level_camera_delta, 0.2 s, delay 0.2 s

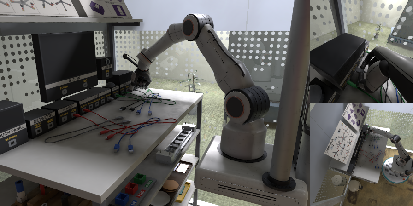R -149 398 1512, -46 89 9, 26 4 96, 3, tips 23 49 154, 25 83 157, 9 64 89, -14 61 79, -31 59 72. Base. Camera 415, 0 30 95, 100 1 0

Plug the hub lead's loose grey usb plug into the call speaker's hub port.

R495500500500504500497t505528485i505473483m500500502r500500501l501499500 B500500500
